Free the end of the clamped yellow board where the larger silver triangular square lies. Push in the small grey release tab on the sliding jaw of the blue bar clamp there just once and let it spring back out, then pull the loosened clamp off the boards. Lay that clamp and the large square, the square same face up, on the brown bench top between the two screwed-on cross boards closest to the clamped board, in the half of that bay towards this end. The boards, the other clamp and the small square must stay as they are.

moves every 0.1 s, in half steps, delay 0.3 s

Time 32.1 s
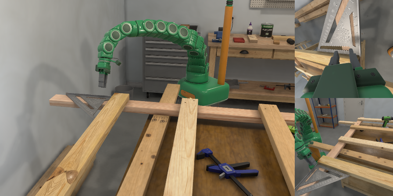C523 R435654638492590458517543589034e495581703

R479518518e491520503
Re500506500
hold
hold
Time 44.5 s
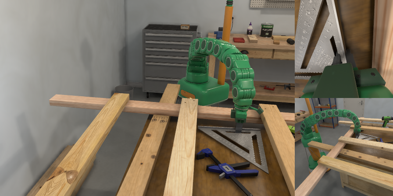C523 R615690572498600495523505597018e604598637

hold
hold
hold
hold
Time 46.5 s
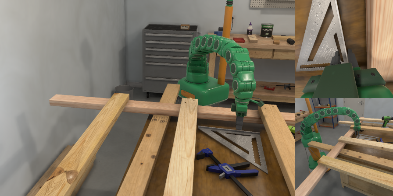C523 R615677572499600494523506597027e604588641

R507412530
R507416536
R506414540
R506424533
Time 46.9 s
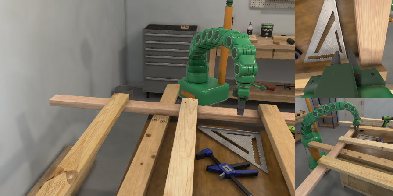C523 R616655577499600494523506597027e605575647

R503460518
R500488506
hold
hold
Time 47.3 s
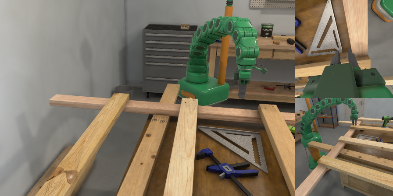C523 R617640583499600494523506597027e606564654

R500500500500500500540
R500500500500500500540
R500500500500500500540
R500498500500500500540
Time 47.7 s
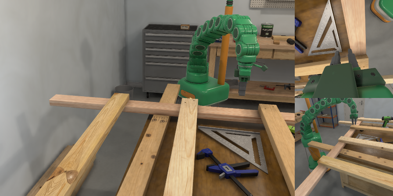C523 R617640584499600494523506597038e606564654

R500498500500500500534
hold
hold
hold
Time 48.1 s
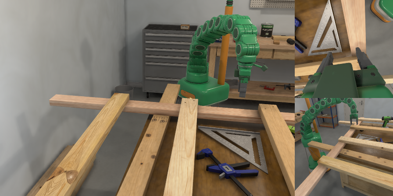C523 R617640584499600494523506597089e606565654

hold
hold
hold
hold
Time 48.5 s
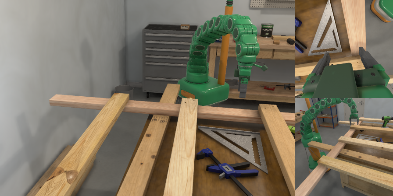C523 R617640584499600494523506597094e606565654

hold
hold
hold
hold
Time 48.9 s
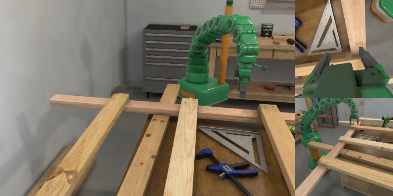C523 R617640584499600494523506597094e606565654

done
